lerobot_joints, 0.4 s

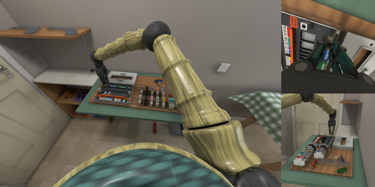R joints 113 -2 50 69 -50 -65 -17, 847 158 90, 0 -1 -100, 94 -35 0, 15. Torso joints 598. Base. Head -12 46. Camera 129 -16 628, 68 -14 -72, -21 -98 0
{"j1.pos": 112.9, "j2.pos": -1.6, "j3.pos": 49.7, "j4.pos": 69.2, "j5.pos": -50.4, "j6.pos": -64.9, "j7.pos": -16.6, "grip.pos": 13, "t1.pos": 598.0, "forward.pos": 0.0, "left.pos": 0.0, "turn_left.pos": 0.0, "pan.pos": -12.0, "tilt.pos": 46.0}

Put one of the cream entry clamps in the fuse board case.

{"j1.pos": 111.7, "j2.pos": -2.5, "j3.pos": 49.0, "j4.pos": 68.6, "j5.pos": -50.7, "j6.pos": -63.5, "j7.pos": -16.3, "grip.pos": 0, "t1.pos": 598.0, "forward.pos": 0.1, "left.pos": 0.0, "turn_left.pos": 0.0, "pan.pos": -12.0, "tilt.pos": 46.0}
